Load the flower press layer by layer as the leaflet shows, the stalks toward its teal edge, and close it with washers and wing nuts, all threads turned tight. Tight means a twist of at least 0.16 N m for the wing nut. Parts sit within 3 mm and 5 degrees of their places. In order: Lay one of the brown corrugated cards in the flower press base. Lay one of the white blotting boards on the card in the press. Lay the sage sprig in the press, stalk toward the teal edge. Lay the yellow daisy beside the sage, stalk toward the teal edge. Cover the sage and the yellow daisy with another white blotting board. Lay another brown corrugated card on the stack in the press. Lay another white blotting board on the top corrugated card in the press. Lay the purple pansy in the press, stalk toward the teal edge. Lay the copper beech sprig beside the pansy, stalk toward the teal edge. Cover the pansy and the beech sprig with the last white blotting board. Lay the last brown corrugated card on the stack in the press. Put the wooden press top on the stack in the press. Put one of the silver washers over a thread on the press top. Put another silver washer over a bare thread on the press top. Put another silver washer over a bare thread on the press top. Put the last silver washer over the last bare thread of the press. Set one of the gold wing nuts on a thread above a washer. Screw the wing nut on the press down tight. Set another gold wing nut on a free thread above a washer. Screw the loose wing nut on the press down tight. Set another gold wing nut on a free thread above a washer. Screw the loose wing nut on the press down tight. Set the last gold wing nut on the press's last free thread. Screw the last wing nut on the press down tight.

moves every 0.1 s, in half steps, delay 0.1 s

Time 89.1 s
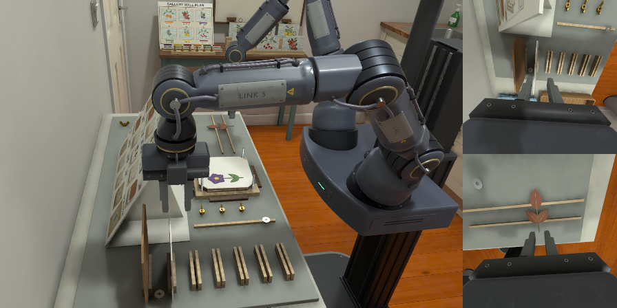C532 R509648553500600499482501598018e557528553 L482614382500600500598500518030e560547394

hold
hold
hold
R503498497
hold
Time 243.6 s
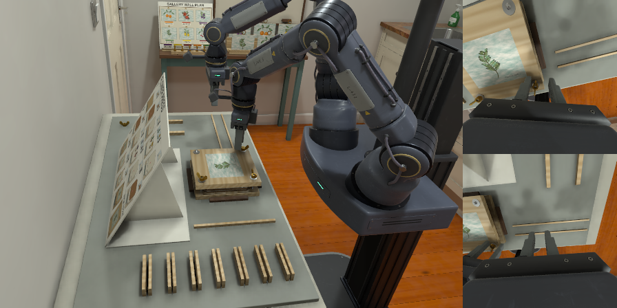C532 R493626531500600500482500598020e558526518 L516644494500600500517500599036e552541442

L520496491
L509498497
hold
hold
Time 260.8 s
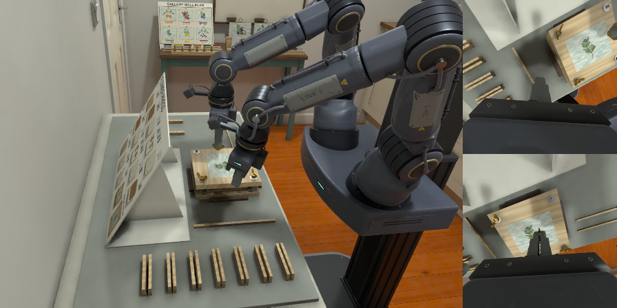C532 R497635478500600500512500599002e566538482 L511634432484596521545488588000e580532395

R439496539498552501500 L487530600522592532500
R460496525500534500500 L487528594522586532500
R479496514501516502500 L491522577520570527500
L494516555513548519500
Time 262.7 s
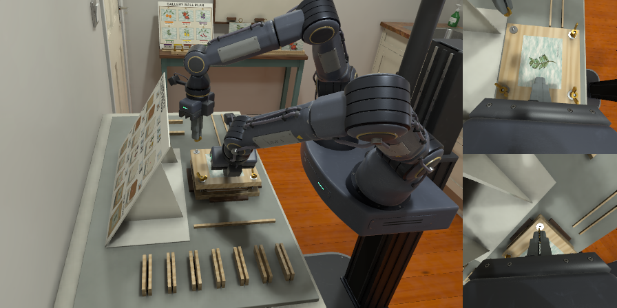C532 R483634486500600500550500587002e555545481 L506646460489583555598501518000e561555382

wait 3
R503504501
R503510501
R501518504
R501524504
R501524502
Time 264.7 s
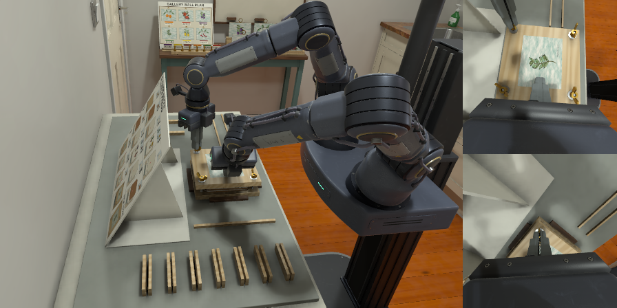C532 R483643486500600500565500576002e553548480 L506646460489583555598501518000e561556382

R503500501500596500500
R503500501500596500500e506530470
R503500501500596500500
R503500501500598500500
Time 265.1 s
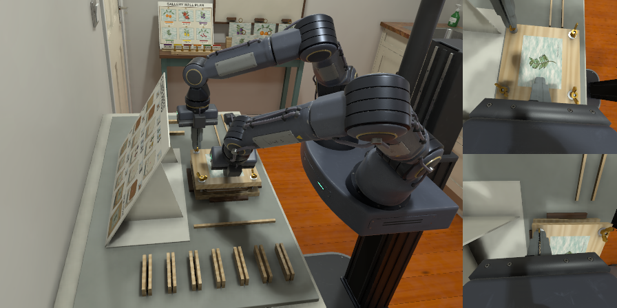C532 R483643486500600500598500517002e554554473 L506646460489583555598501518000e561555382

R501500502500590500534
R501500502500556500500
R501500502500522500500
hold
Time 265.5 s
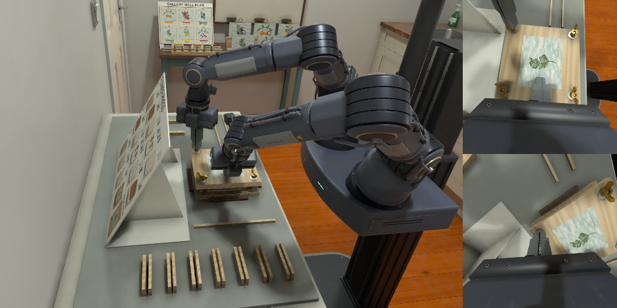C532 R483643486500600500594500466006e555558469 L506646460489583555598501518000e561555382

hold
hold
R504500505e502506495
R518508515500490500500
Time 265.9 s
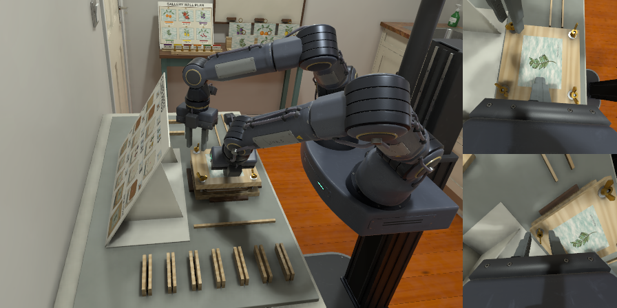C532 R483643486500600500594500466036e555558469 L506646460489583555598501518000e561555382

R532516525500480500500
R538512523500476500500
R535502515500476500500
R529498498500476500500
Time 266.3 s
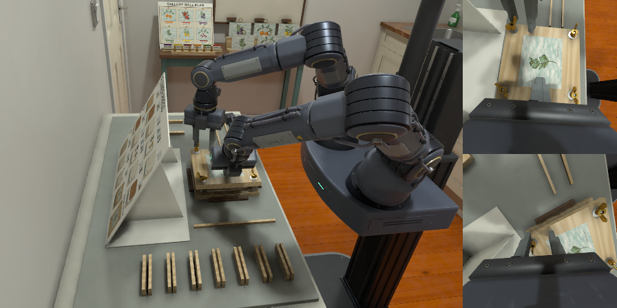C532 R489645490500600500598500479037e558556469 L506646460489583555598501518000e561556382

R528498484500474500500
R520498465500474500500
R509498459500476500500
R492500458500474500500e499512492
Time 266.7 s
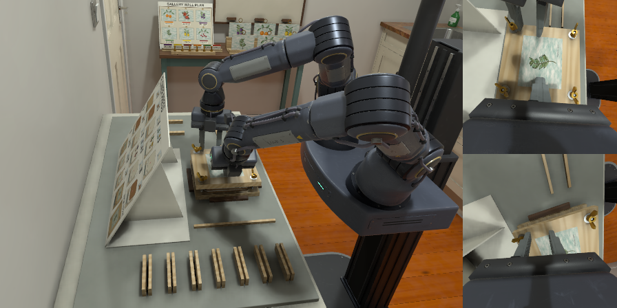C532 R493645486499600500600501497036e562553469 L506646460489583555598501518000e561556382

R477500470500474500500e484514497
R466498489500476500500e470510506
R462498507498476501500e463504515
R465498527498476501500e461500522
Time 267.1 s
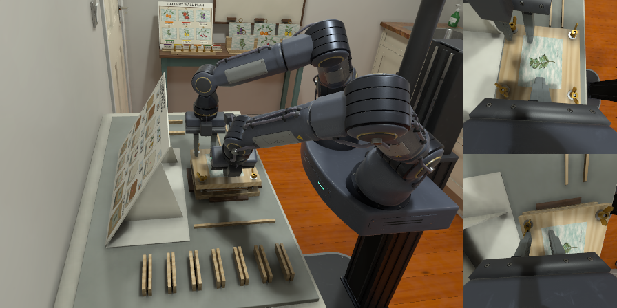C532 R488645481500600501599500515036e560555469 L506646460489583555598501518000e561556382

R474500545498476501500e463496526
R485500554500476500500
R497498556500476500500 L503508501
R514498546500476500500
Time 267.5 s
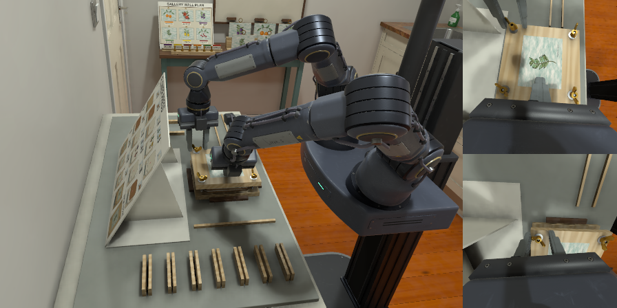C532 R484645489500600500595500533036e553554473 L506646460489583555598501518000e561556382

R527498535500476500500
R536500511500476500500
R540500494500474500500
R536498475500474500500
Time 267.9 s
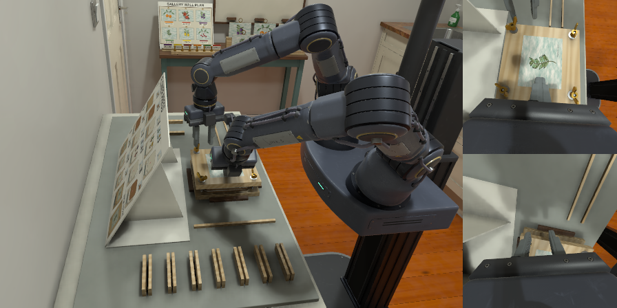C532 R489645495500600500587500549036e554549477 L506646460489583555598501518000e561556382

R527498463500476500500
R514498457500476500500
R499498462500476500500e504510488
R477498472500474500500
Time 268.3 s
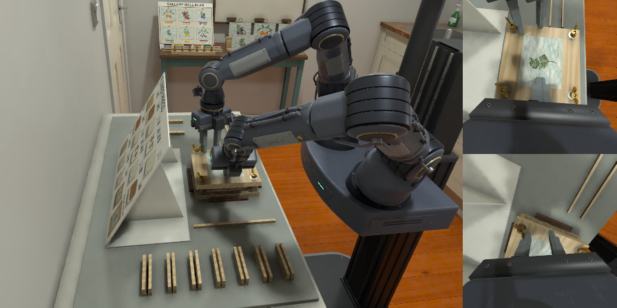C532 R493645487499600500577500564036e560547476 L506646460489583555598501518000e561556382

R466500487500474500500
R455500505498476501500
R451500524498476501500
R456498537500476500500
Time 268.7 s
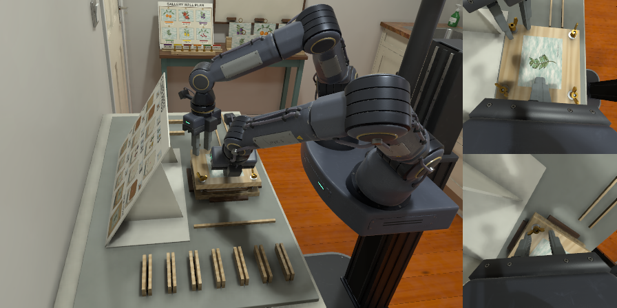C532 R486645486500600500564500577036e555549477 L506646460489582555598501518000e561556382

R467498544500476500500
R490498544500476500500
R507498542500476500500
R526498531500474500500
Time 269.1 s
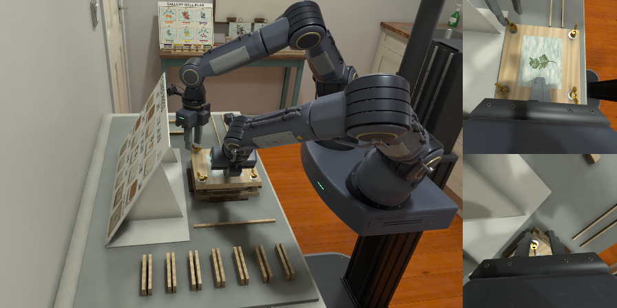C532 R480645494500600500549500587037e548549483 L506646460489582555598501518000e561556381

R538500516500474500500e520478508
R545500497500476500500e529480498
R543500485500476500500e530484496
R537498472500474500500
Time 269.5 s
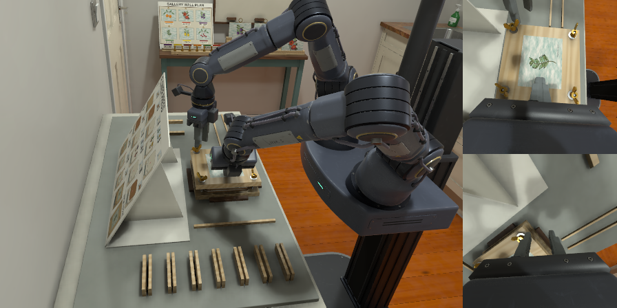C532 R487645496499600500533500594036e551544485 L506646460489583555598501518000e561556382

R520498465500474500500
R498498465500476500500
R478500468500476500500
R458500479500476500500
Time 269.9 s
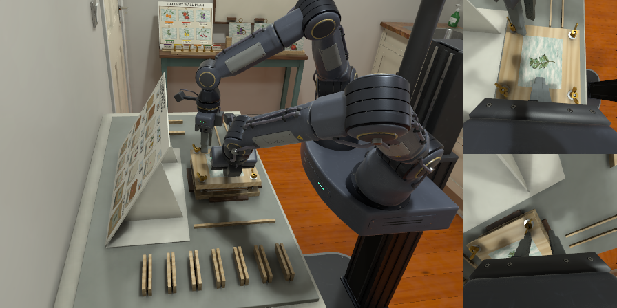C532 R490645490499600500518500598036e555542484 L506646460489583555598501518000e561556382

R448500491500476500500
R447498506500476500500
R452498519498476501500
R468500530498476501500
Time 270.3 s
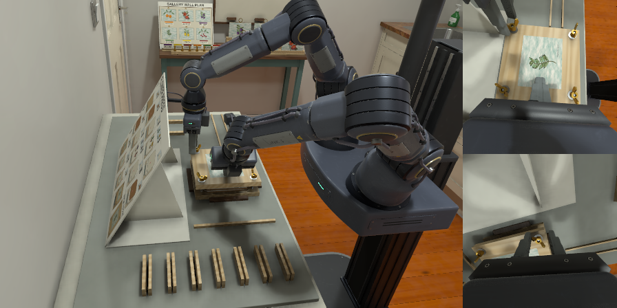C532 R479645488500600500497500600036e548546486 L506646460489582555598501518000e561556382

R486500537500476500500
R507498538501474502500e496488518
R525498536501476502500e510480516
R540498524500476500500e519474512
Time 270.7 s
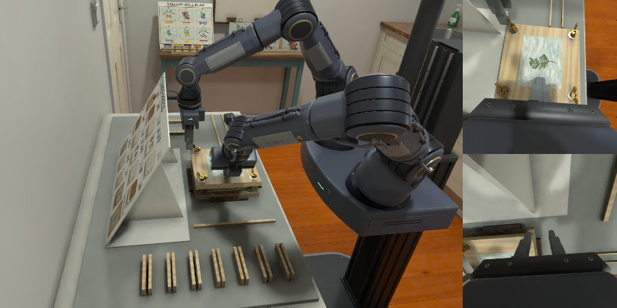C532 R477645494500600500479500598036e544546491 L506646460489582555598501518000e561556382

R547498513500476500500
R545498497500474500500
R535498479500474500500
R516500467501476497500
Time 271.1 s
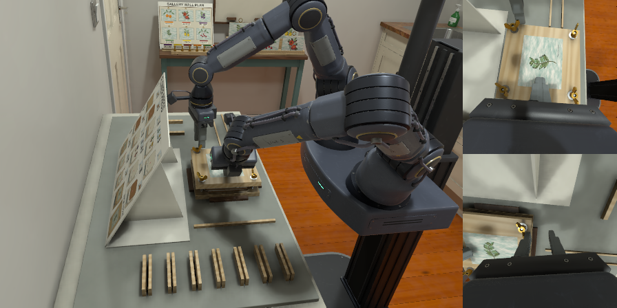C532 R486645496499600500462500593036e548540493 L506646460489582555598501518000e561555382

R498500458499476498500
R477500459500474500500
R463498467500476500500
R457498481500476500500
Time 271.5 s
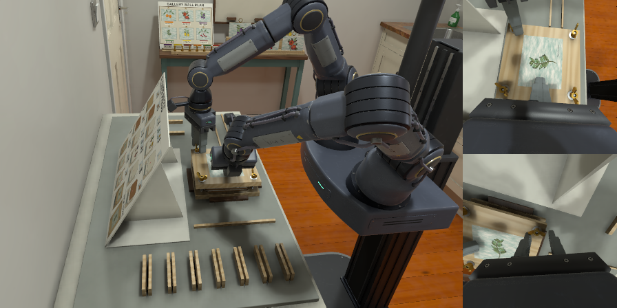C532 R485645489500600500448500585036e549541492 L506646460489582555598501518000e561556382

R460498495498478501500
R475500502498486501500
R491500503
hold
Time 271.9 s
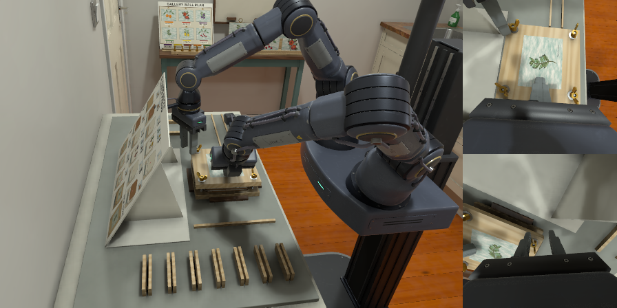C532 R477645486500600500436501576036e543545493 L506646460489582555598501518000e561556382

R499498503501500502500
R503498501
R514496497
R525492493
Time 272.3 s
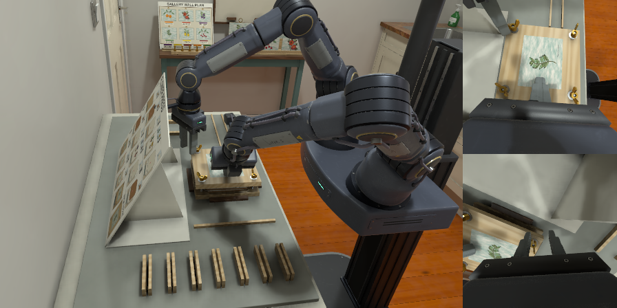C532 R477645486500600500435500576036e543545493 L506646460489582556598501518000e561556382

R531490497e523486494
R530492506500500500464e520486497
R520496508e511492500
R508498504
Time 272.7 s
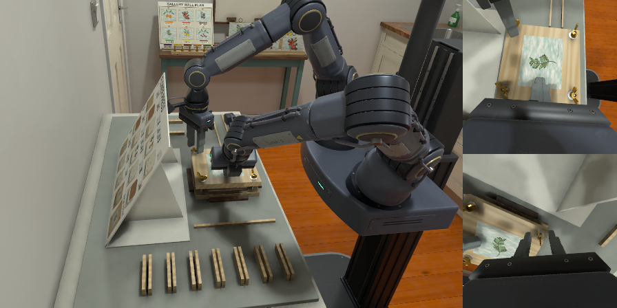C532 R482644486500600500435500576036e548541492 L506646460489582556598501518000e561556382

hold
hold
hold
hold
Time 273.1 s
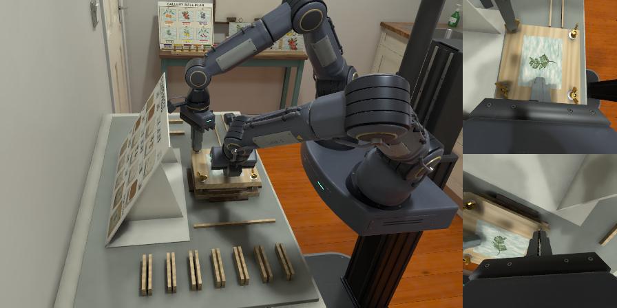C532 R483643486500600500436500576003e548541492 L506646460489582555598501518000e561556382

hold
R503498501500506500500
R503498501500538500500
R503498501500574500500
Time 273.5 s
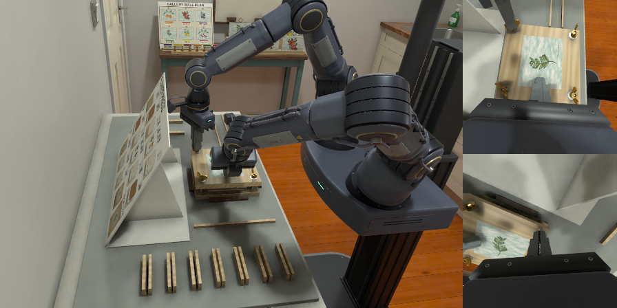C532 R483643486500600500437500577002e548541492 L506646460489582555598501518000e561556382

R503498501500590500500
R503498501500586500500e509520467
R502498499500572500500
R504498499498556501500
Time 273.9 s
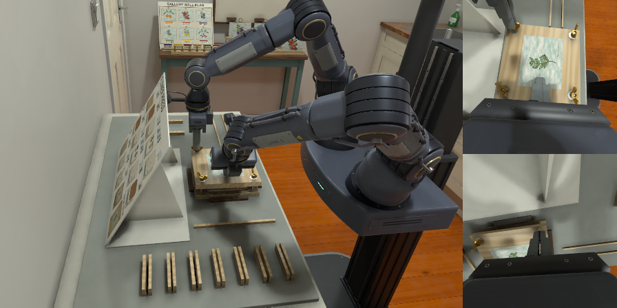C532 R483643486500600500494500600002e550544486 L506646460489582555598501518000e561556382

R504498499498546501500
R504498499497542499500
R504498499499536498500e502512482
R503498497500534500500
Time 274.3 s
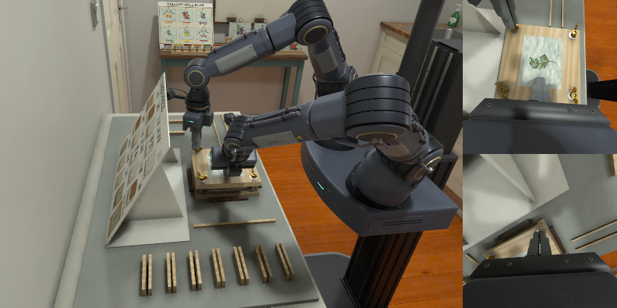C532 R483643487500600500527500596002e551546483 L506646460489583555598501518000e561556382

R503498497500524500500
R503498501500500500500 L503498501500500500500
hold
hold
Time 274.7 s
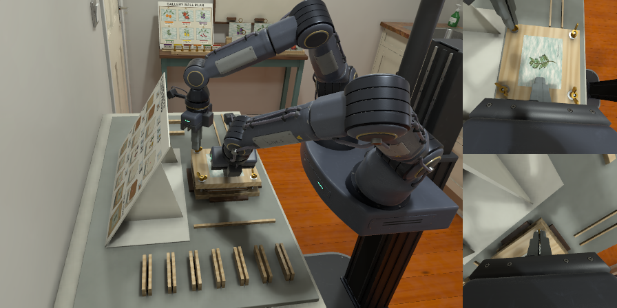C532 R483643487500600501536499593002e552547481 L506645460489582556598501518000e561556381

L501500502
hold
R503498501500498500516
L503490501
L504474499497498499520
L505464483494484494500
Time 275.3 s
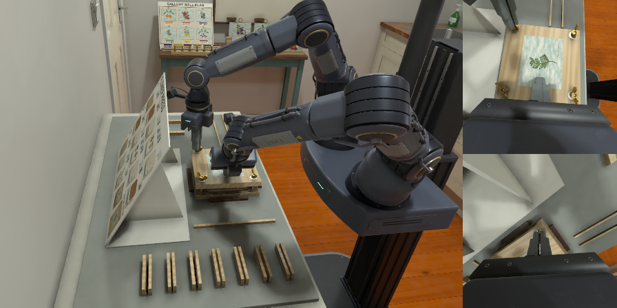C532 R483643487500600501536500593002e552547481 L506645460489582555598501518000e561555382

L506466462491462486500
R501500502 L510472444487446481500
L511476437486440478500
R501488502 L510478433483436476500
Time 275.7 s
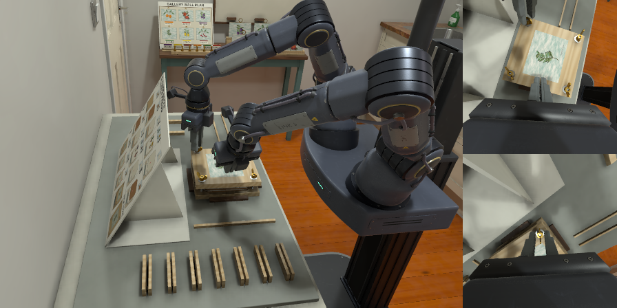C532 R483643487500600501535500594018e552547481 L508638452484587547591494541009e569545386

R501470504 L511480430483434476500
R508456529500490500503 L513478430483434476500
R517454571500476500500 L516478431483434476500
R525460606500464500500e509448562 L516476431483434476500
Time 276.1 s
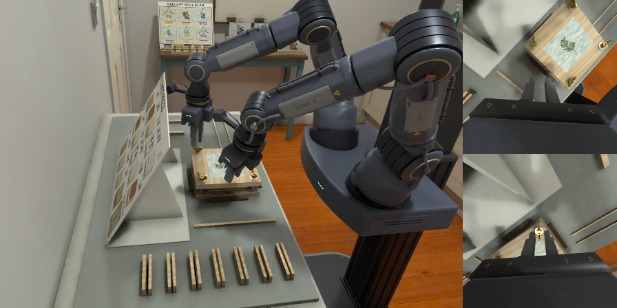C532 R484638488500600501533499594018e553544483 L510634438482594528561488579020e578534394

R528466620498458501500e507450574 L516478433484436478500
R530468627500456500500e508450582 L516478431483434476500
R532468626499456498500e508456588 L516478433483436476500
R528472609499462498500e508466576 L516480443486446479500
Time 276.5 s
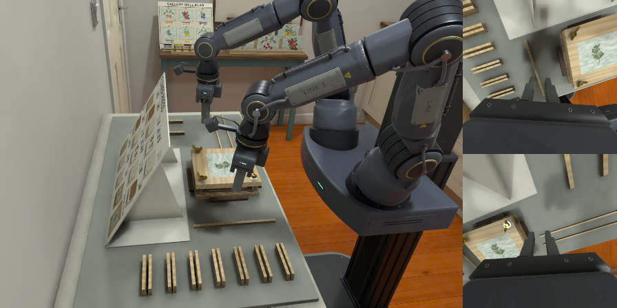C532 R489631512499600500504500600021e556533499 L513629423490599510515492599020e583529399

R522478586502470499500 L512484457488458485500
R515486554502480499500 L510490473492474490500
L505496490497490497500
R501498504
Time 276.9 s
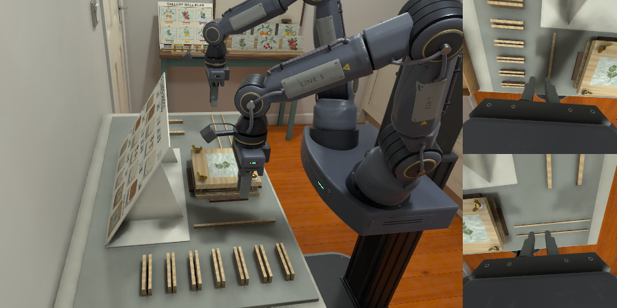C532 R493626531500600500482500598021e558527512 L515626413500600500483500598020e583528401

hold
hold
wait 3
L501500502
hold
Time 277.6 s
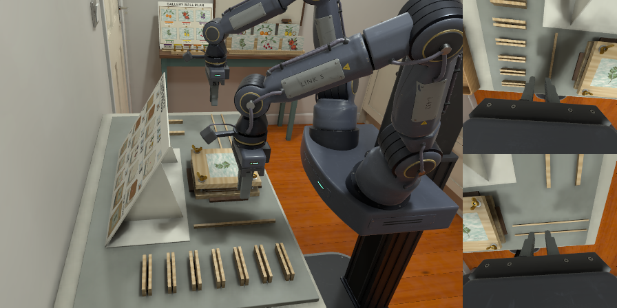C532 R493626531500600500481500598021e558527512 L515626413500600500482500598020e583528401

hold
hold
hold
hold
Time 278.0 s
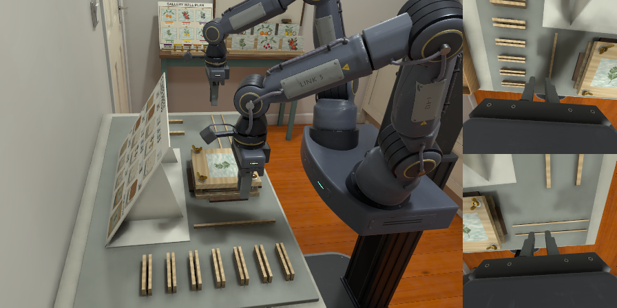C532 R493626531500600500481500598021e558527512 L515626413500600500482500598020e583528401

hold
hold
hold
hold
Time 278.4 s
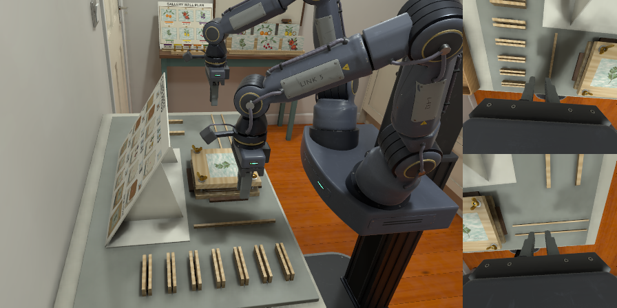C532 R493626531500600500481500598021e558527512 L515626413500600500482500598020e583528401

done
